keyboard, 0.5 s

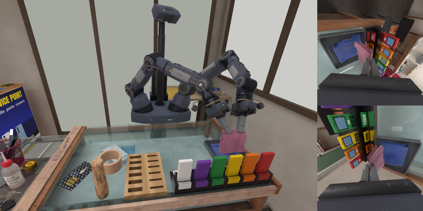R 300 343 529, 41 74 -53, -10 61 79, 4. L 358 344 538, -27 74 -61, 10 -61 -78, 4. Base. Camera 1405, 1 40 92, 100 -2 0

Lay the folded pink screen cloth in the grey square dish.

R> d3 f18 s28 L> d3 f19 s28
